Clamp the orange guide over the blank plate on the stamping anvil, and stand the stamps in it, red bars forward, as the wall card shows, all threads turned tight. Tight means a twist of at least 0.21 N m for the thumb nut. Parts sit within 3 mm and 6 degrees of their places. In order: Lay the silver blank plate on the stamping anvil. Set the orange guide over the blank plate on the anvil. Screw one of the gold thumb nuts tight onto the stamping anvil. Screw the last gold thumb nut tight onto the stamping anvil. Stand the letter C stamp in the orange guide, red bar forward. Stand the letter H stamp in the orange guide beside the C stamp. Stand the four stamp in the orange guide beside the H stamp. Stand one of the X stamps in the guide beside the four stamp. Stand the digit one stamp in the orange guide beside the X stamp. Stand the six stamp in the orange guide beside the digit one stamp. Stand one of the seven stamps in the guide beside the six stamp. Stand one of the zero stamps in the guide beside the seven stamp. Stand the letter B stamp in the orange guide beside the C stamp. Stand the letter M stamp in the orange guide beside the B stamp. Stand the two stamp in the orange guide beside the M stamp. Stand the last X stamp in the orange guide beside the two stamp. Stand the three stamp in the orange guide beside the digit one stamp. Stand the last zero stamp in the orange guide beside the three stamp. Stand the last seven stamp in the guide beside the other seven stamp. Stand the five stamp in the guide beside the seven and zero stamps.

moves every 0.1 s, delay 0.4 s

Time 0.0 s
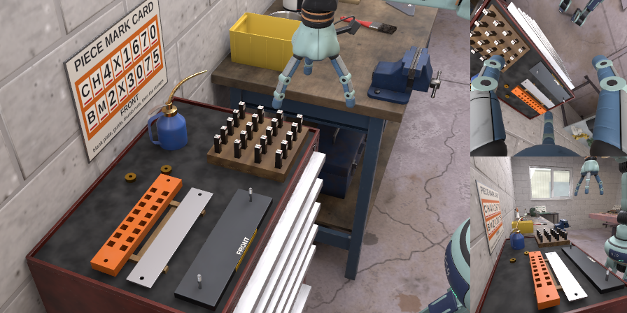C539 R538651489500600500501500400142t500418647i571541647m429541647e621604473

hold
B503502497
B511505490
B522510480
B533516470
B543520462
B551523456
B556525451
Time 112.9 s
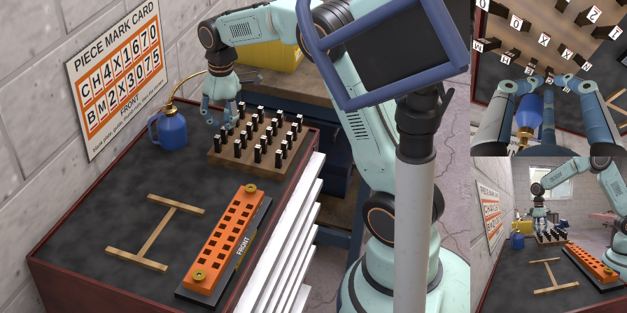C539 R489707541500600500462500408020t500482647i516509646m484509646e544614481

R500502500t500504498i492497496m508496496
R500501500t500505496i490496494m510496494
Rt500505497i490497495
hold
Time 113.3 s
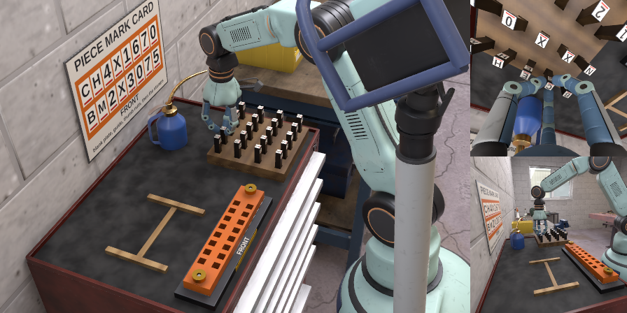C539 R489711541500600499462499407012t500488647i513507647m487507647e543615482

Rm509497496
R500499500i491498496
R500491500
R500480500
R500468498
R500461495
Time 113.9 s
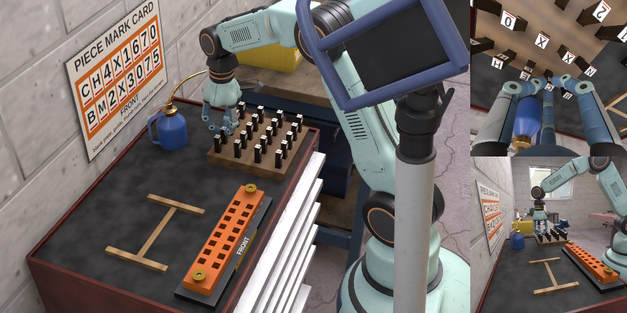C539 R489712541500600499462499407011t500488646i513506646m487506646e543615482

R499465483
R497473471t500503498i490498495m510498495
R495485459
R495495451
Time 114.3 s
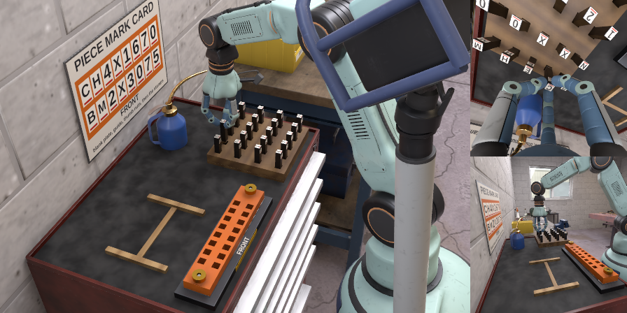C539 R489701540500600499462499407011t500488646i513507646m487507646e546612479

R495499448t500503499i490498496m510498496
R495499447
R495500448
R495500447m510497495
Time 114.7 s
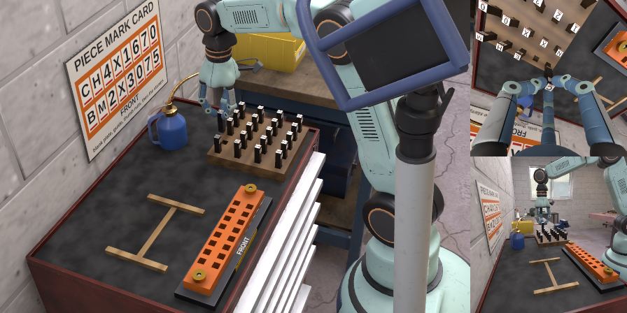C539 R488692528500600499462499407011t500488645i513507646m487507646e550608471

R495500447t500502499
R495499447
R494499447
R494500448
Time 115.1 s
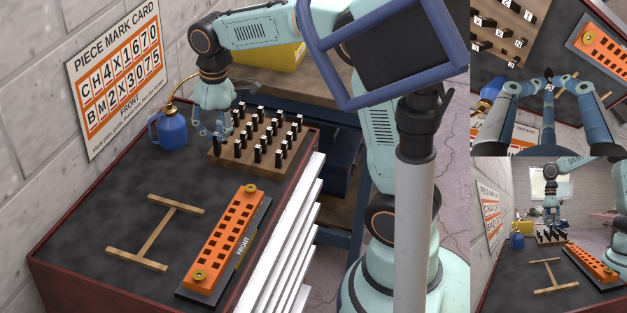C539 R487692506500600500462500407011t500489645i513507646m487507646e557604461

R495500448
R495500447
R495500447i489498495
R494500447500500500500m510498496
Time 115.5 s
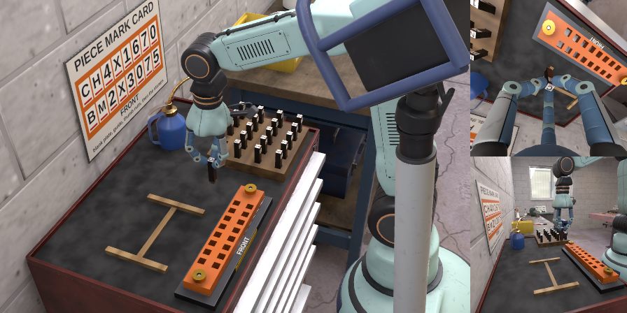C539 R485692482500600500462500407011t500489645i513507646m487507646e563602455

R494502449t500501500
R495505453
R496512465
R497519477
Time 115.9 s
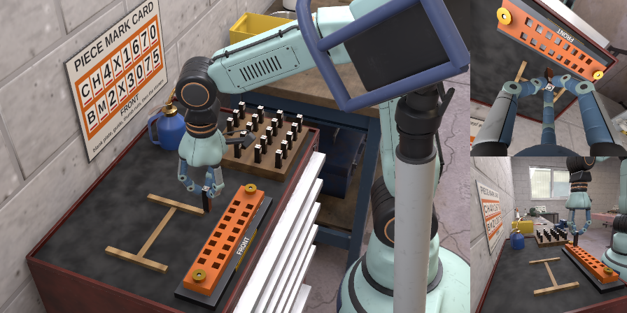C539 R484692459500600500462500407011t500489645i513507646m487507646e566601454

R498518490m511498495
R500513497
hold
R500501500
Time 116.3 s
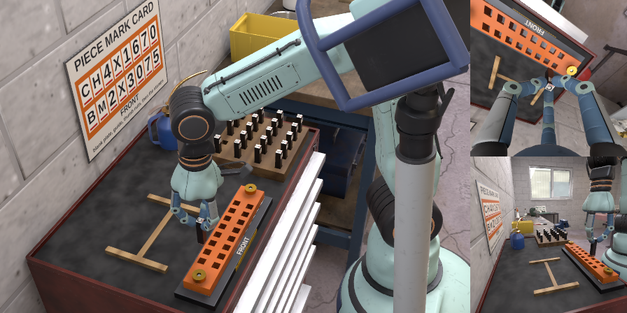C539 R482695439500600501462501407011t500488646i513507646m487507646e561602452

hold
hold
R500500500
hold
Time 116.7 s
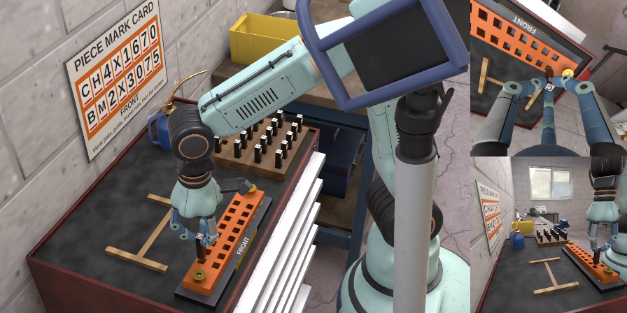C539 R482700437500600500462501407011t500488646i513507646m487507646e560602452

hold
R500502502498498501500
R500504503497497501500
R500507503498498501500
R500510501
R500512499
R500512499
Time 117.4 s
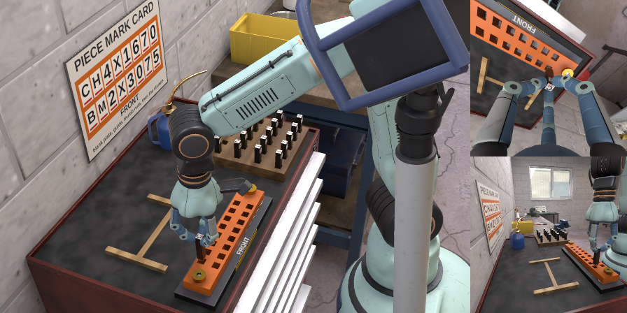C539 R482701437500600499463499407011t500488646i513507646m487507646e560602452

R500509500
R500505500
hold
R500501500
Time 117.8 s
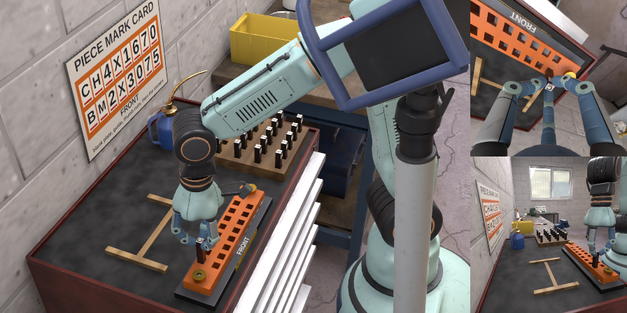C539 R482705438499600497465497406011t500488646i513507646m487507646e559602452

hold
hold
Ri492498497m508499497
R501500500500499500500t500501500i497499499m503499499
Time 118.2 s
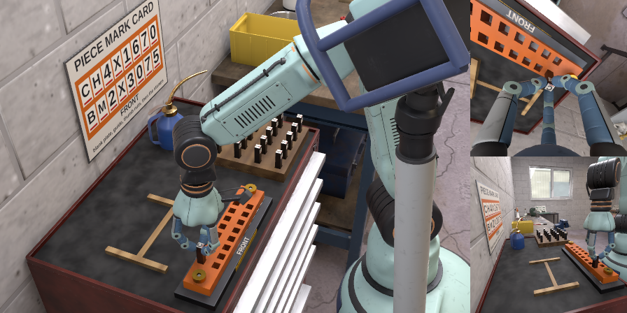C539 R482707438499600497465497406011t500488646i513507646m487507646e558603452

Rt500499500i501501500m499501500
R500499500500501500500t500496500i503502500m497502500
R500492502
R500486505
R502487517t500497500
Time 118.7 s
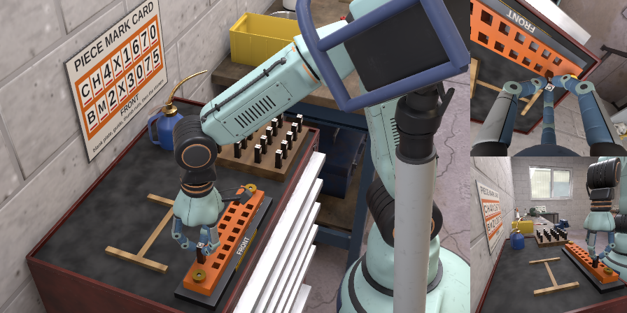C539 R482707438499600497466497406012t500488646i513507647m487507647e558603452

R505492531
R506497543
R507499550
R508500554501500499500
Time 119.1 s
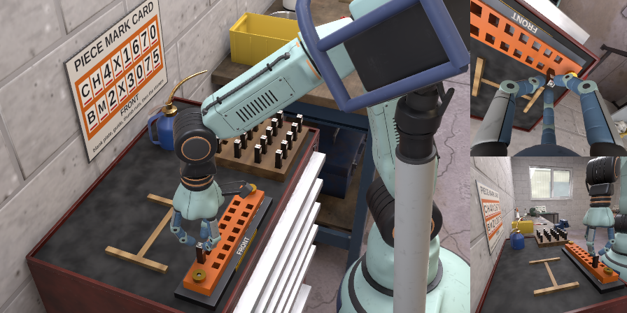C539 R482703441499600497465497407019t500484646i516509647m484509646e560602453

R508500553
R508501554
R508501553502501500500
R508500554
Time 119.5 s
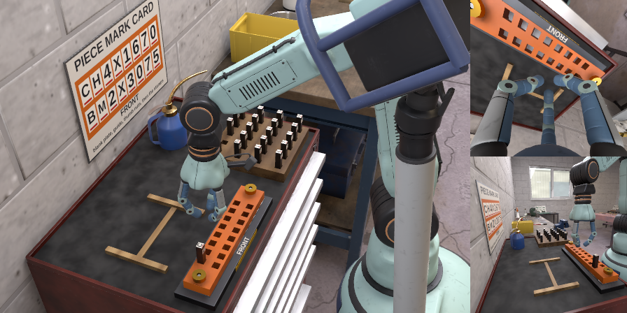C539 R484702459499600496465496407020t500482646i516509647m484509646e563602454

R507500554502501499500
R507501553
R508501554
R508501555
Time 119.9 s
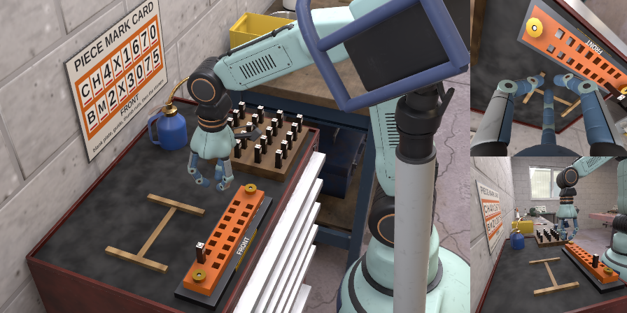C539 R488702482499600497464497407020t500482646i516509647m484509646e562602456

R508501555
R507501554502501499500
R507500553
R508500555
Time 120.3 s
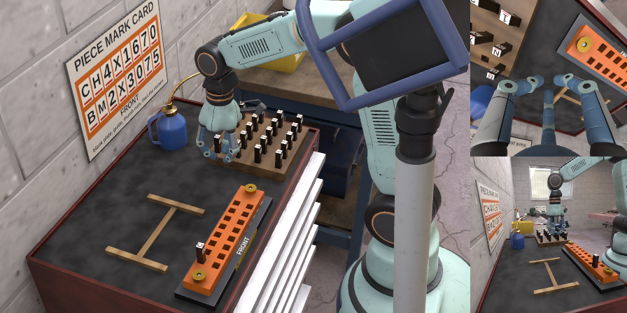C539 R491702509500600497463497407020t500482646i516509647m484509646e555605463

R508501554501501500500
R507502553
R507502549
R506505542
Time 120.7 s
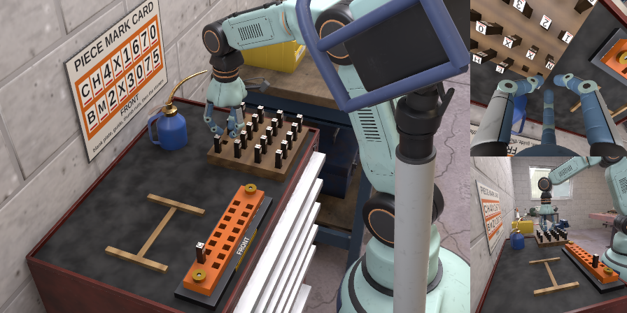C539 R493702529500600498463499407020t500482646i516509647m484509646e551608471

R505508533
R503509520
R501509509
R500506503
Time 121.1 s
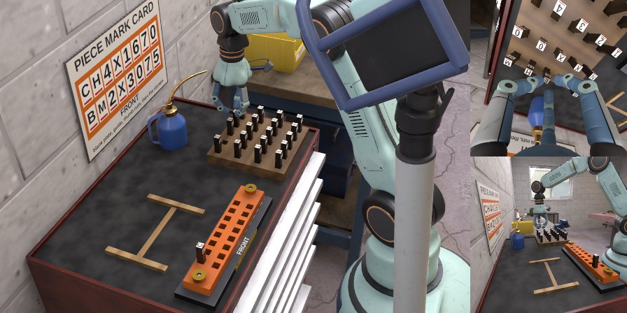C539 R496703552500600498462499408020t500482646i516509647m484509646e546614484

hold
hold
hold
hold
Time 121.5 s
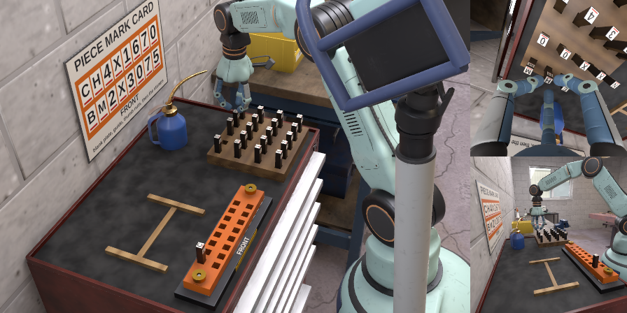C539 R497707559500600499462499408020t500482646i516509647m484509646e544619491

R499506499t500504500i496498500m504498500
R499511499501500500500
R500511499i496497500m504498500
R500508500t500504501i495497500m504497500
R500505500t500501499i496498498m504498498
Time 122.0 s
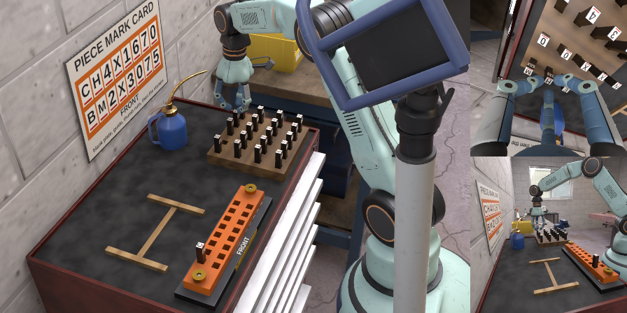C539 R497707559500600499462499408020t500482646i516509647m484509646e544619491

Rt500504497i492496495m508496495
Rt500505496i490496494m510496494
R500499500i491497495m509496495
R500490500t500504499
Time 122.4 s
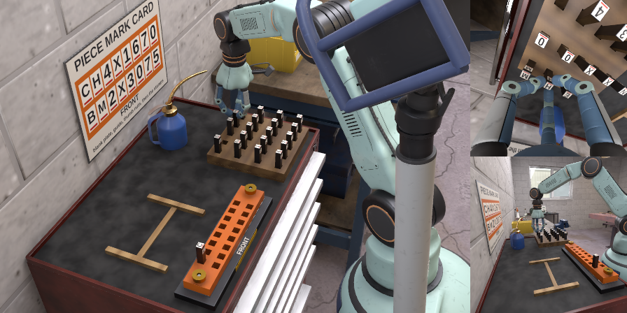C539 R497711559500600500462500408013t500486647i513507648m486507648e543619492

R500480500i491498496
R500469498
R500461494t500504498m509497496
R498463483
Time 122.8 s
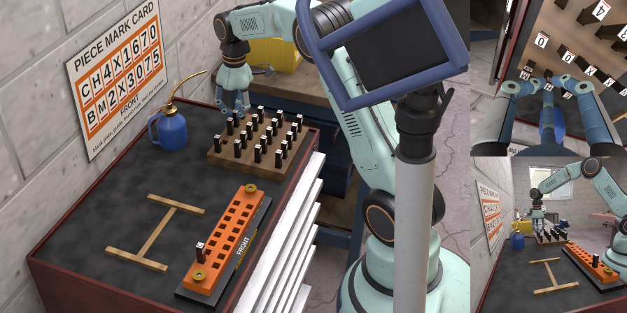C539 R497711559500600500462500408012t500487645i513506646m487507646e543620492

R496473470
R494485458
R493494450
R493499448
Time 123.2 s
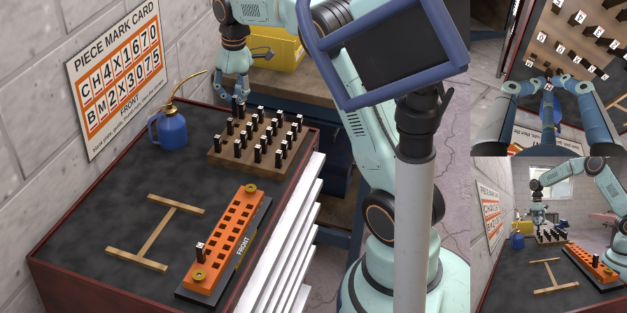C539 R497697557500600500462500408012t500487646i513506646m487507646e545617488

R493500448
R493500447
R493499447
R493499448
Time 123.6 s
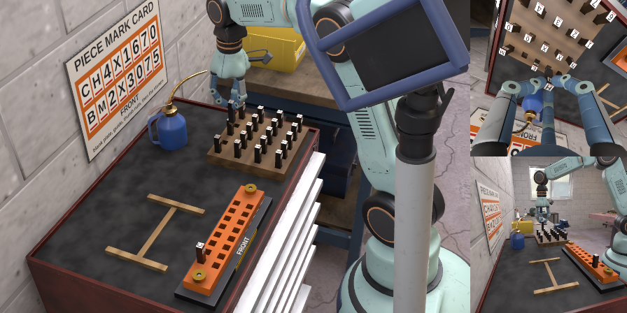C539 R494692538500600501462501408012t500487646i513506646m487507646e550610476

R492500448
R492500447i490498496
R493499447
R493499447
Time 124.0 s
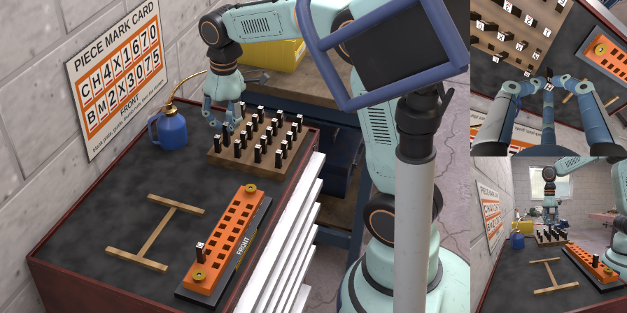C539 R492692515500600501462501408012t500487645i513506646m487507646e556604464

R492500448498499500500
R492500447
R492500447
R492500447t500502499i490498495m510498496
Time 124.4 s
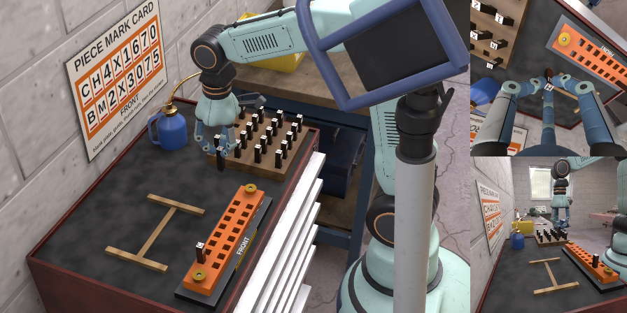C539 R489692492500600501462501408012t500487645i513507646m487507646e563602456

R492500447
R493501449
R493504453
R495512465
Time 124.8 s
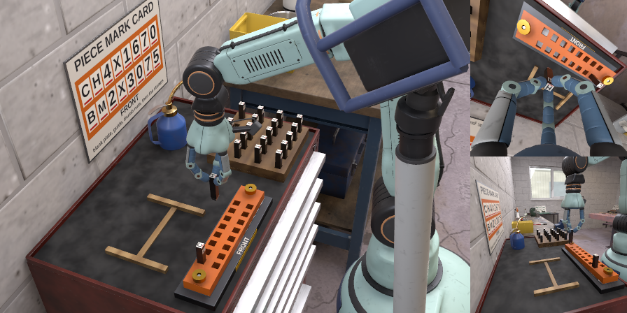C539 R487692469501600501463501407012t500487645i513507646m487507646e567601454

R496519477
R497517489
R499513497i490498496
R500507500
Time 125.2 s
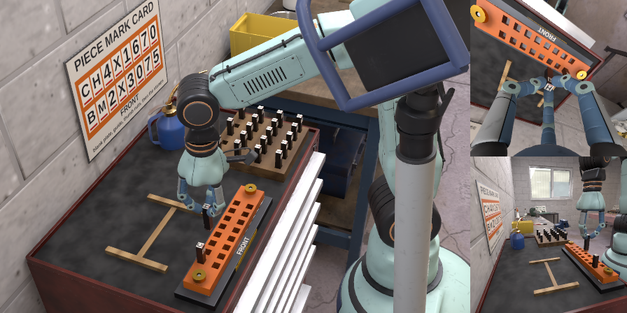C539 R485693448500600501463501407012t500487645i512507646m487507646e566601453

hold
Rm510497495
hold
hold
